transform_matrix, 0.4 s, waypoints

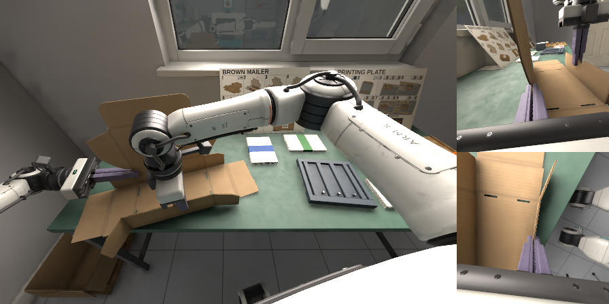R 389 43 792, 4 0 -100, -100 -2 -4, 2. L 553 194 791, 2 -98 -20, -100 -2 2, 3. Base. Head -16 44. Camera 146 -23 1206, 69 -20 -69, -27 -96 0
right matrix: 0.017 -0.999 0.035 0.389 -1.000 -0.016 0.005 0.043 -0.004 -0.035 -0.999 0.792; gripper: 0.002
left matrix: 0.020 -1.000 0.017 0.553 -0.202 -0.020 -0.979 0.194 0.979 0.016 -0.202 0.791; gripper: 0.003
base: 0.000 0.000 0.000
head: -0.277 0.767

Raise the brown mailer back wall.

right matrix: 0.021 -0.999 0.032 0.391 -1.000 -0.021 0.007 0.044 -0.006 -0.033 -0.999 0.791; gripper: 0.000
left matrix: 0.021 -1.000 0.018 0.555 -0.202 -0.022 -0.979 0.193 0.979 0.017 -0.203 0.790; gripper: 0.000
base: 0.073 0.000 0.000
head: -0.274 0.768
